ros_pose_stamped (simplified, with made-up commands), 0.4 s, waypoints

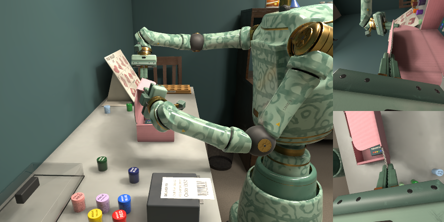R 628 -142 957, 2 41 -91, 100 0 2, 2. L 592 88 974, 36 -92 13, 33 0 -94, 2. Base. Camera 493 957 1207, 3 -94 -33, -100 -3 -1
right_pose: {position: {x: 0.6277, y: -0.1418, z: 0.9566}, orientation: {x: -0.691, y: -0.692, z: -0.154, w: 0.142}}
right_gripper: {position: 0.0019}
left_pose: {position: {x: 0.5919, y: 0.0882, z: 0.9739}, orientation: {x: -0.020, y: 0.661, z: -0.707, w: 0.251}}
left_gripper: {position: 0.0019}
base: {forward: 0.0000, left: 0.0000, turn_left: 0.000}

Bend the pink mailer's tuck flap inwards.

right_pose: {position: {x: 0.6276, y: -0.1414, z: 0.9568}, orientation: {x: -0.691, y: -0.691, z: -0.153, w: 0.145}}
right_gripper: {position: 0.0005}
left_pose: {position: {x: 0.5906, y: 0.0872, z: 0.9828}, orientation: {x: -0.112, y: 0.692, z: -0.696, w: 0.155}}
left_gripper: {position: 0.0002}
base: {forward: -0.0002, left: -0.0001, turn_left: 0.000}
